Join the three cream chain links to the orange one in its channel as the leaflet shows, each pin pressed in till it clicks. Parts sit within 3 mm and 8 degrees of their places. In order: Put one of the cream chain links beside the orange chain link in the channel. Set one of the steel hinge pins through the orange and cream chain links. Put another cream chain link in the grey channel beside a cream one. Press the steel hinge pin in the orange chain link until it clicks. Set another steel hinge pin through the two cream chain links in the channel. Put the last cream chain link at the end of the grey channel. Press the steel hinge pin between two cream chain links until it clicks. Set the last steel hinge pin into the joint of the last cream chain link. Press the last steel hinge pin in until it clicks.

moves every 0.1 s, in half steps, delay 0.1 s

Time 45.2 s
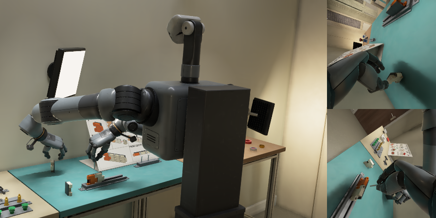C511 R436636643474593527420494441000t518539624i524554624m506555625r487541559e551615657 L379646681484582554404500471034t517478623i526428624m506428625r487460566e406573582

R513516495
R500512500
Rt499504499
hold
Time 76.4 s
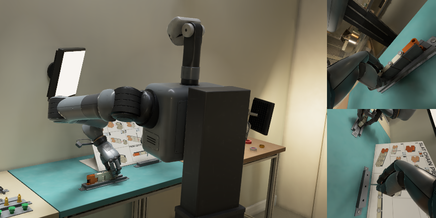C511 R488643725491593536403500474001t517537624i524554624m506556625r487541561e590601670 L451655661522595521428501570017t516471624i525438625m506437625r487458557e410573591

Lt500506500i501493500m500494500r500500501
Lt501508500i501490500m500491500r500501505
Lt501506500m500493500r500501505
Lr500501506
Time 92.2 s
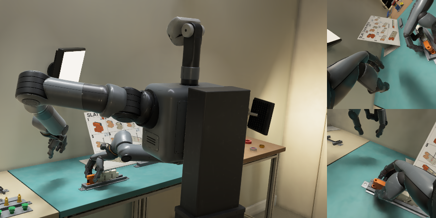C511 R431654641474594478433499574033t517522623i526572624m506572625r487540567e549623647 L390630646477594527466518408045t517484624i526423625m506422625r487459566e404546534

R499446503e489476534
R500436500e487472537
R500436500e485480527
R500446500e487486514
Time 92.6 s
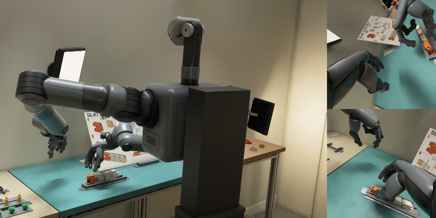C511 R431641641474594478433499575033t517522623i526572624m506572625r487540567e546618653 L390630646477593527466518408045t517484624i526423625m506422625r487459566e404546534

R500466500e491492505
hold
R500500500
hold
hold
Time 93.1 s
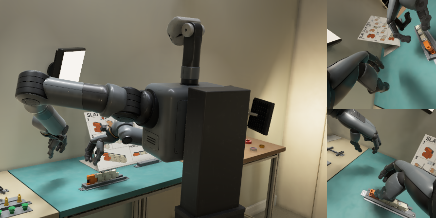C511 R430637641474594478433499574033t517522623i526572624m506572625r487540567e545617654 L390630646477593527466518408045t517484624i526423625m506422625r487459566e404546534

hold
R500518500
R499538498500502500500
R499546498
R499544498500502500500
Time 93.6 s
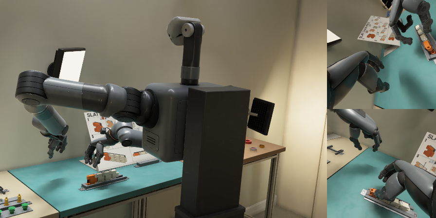C511 R430642641474594478434499575033t517522623i526572624m506572625r487540567e546618652 L390630646477593527466518408045t517484624i526423625m506422625r487459566e404546534

R499540498
R501538497
R502534499
R500530500500500500500t500503500i500498500m500497500
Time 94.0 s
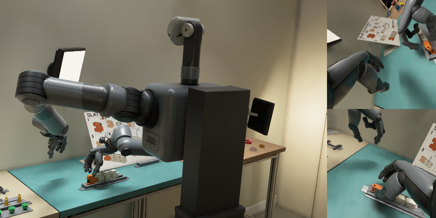C511 R430651641474594478434499575033t517522623i526572624m506572625r487540567e548620650 L390630646477593527466518408045t517484624i526423625m506422625r487459566e404546534

R500524500t500505500i500496500m500495500
R500516500m500495500e499500503
R500508500t500504500i500496500m500495500
Rt500504500i500496500m500495500
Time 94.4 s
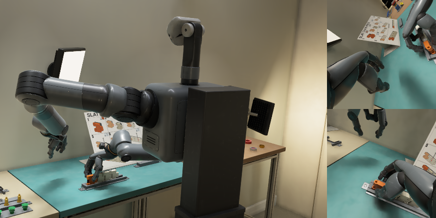C511 R430655641474594478434500575024t517527623i525568624m506567625r487540567e548620650 L390630646477593527466518408045t517484624i526423625m506422625r487459566e404546534

Ri500496500m500495500
Rt500503500i500496500m500495500
Rt500504500i500496500m500495500
Rt500504500i500496500m500495500
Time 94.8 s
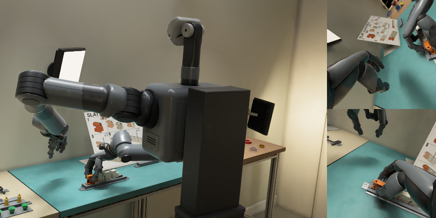C511 R430655641474594478434499575016t517530624i525564624m506562625r487540567e548620650 L390630646477593527466518408045t517484624i526423625m506422625r487459566e404546534

Rt500499500i500496500m500500499
Rt500499500i500495500
R502502499t500503499i500499500m500497499
Rt501508498m500495499r500500499
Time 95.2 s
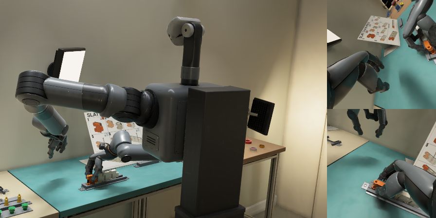C511 R430655641474594478434499575015t517529624i525560625m506561624r487540567e548620650 L390630646477593527466518408045t517484624i526423625m506422625r487459566e404546534

Rt501512497i500498498m500494498r500500497
Rt501512497i500496498m500493497
R500500500500498500500t501508498i500496499m500495498
Rt500502499i500499500m500498499r500500501
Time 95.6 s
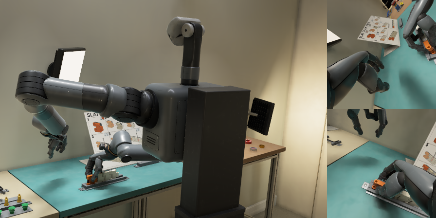C511 R430656641474594478434499575012t517532623i525561624m506560625r487540564e548620650 L390630646477593527466518408045t517484624i526423625m506422625r487459566e404546534

Rt500499500i500501500m500501500r500500502
Rt500498500i500502500m500502500
Rt500498500i500503500m500502500
Rt500497500i500503500m500503500
Rt500494500i501506500m500507500
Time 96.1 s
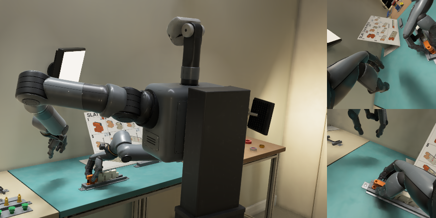C511 R430656641474594478434499575018t517529623i525564624m506563625r487540566e548620651 L390630646477593527466518408045t517484624i526423625m506422625r487459566e404546534

Rt500492500i501508500m500509500r500500501
Rt500494500
Rt500497500
hold
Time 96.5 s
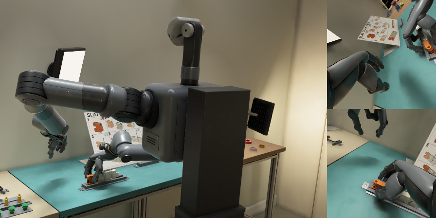C511 R430655641474594478434499575034t517521623i526572624m506572625r487540567e548620651 L390630646477593527466518408045t517484624i526423625m506422625r487459566e404546534

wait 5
R500498500
R500490500
R500480500
R500464500
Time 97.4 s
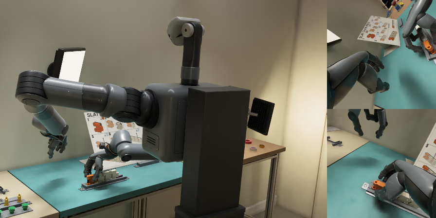C511 R430653641474594478434499575034t517521623i526572624m506572625r487540567e548620651 L390630646477593527466518408045t517484624i526423625m506422625r487459566e404546534

R502448499t500498500i500503500m500503500
R507436501t500497500
R514428504t500498500i500502500m500502500e495486519
R527426510t500495500i500504500m500504500e504484523
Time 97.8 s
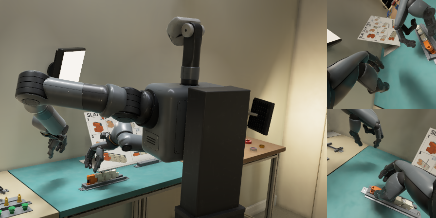C511 R432640641474594478434499575038t517519623i526575625m506575625r487540567e547618653 L390630646477593527466518408045t517484624i526423625m506422625r487459566e404546534

R539428517t500497500i500502500m500502500
R551438521t500495500i500505500m500505500
R558452525
R555468524
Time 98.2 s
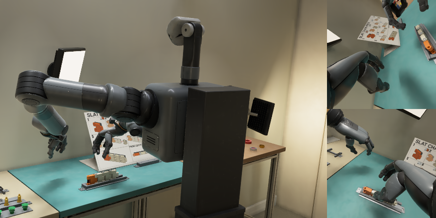C511 R443625646474594478434499575048t516514623i527579625m506580625r487540567e553617658 L390630646477593527466518408045t517484624i526423625m506422625r487459566e404546534

R547482522
R526494513
R507498505
R500500500
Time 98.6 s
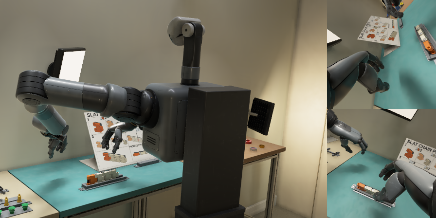C511 R448624649474594478434499575049t516514623i527580625m506580625r487540567e559617659 L390630646477593527466518408045t517484624i526423625m506422625r487459566e404546534

hold
hold
hold
hold
hold
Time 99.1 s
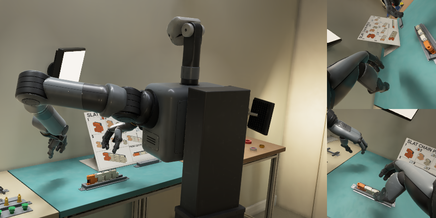C511 R448624649474594478434499575049t516514623i527580625m506580625r487540567e558617659 L390630646477593527466518408045t517484624i526423625m506422625r487459566e404546534

hold
hold
hold
hold
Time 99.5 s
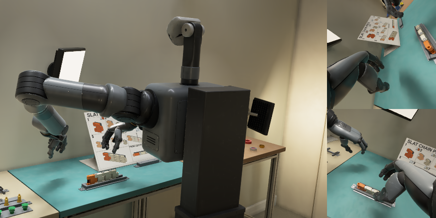C511 R448624649474594478434499575049t516514623i527580625m506580625r487540567e558617659 L390630646477593527466518408045t517484624i526423625m506422625r487459566e404546534

hold
hold
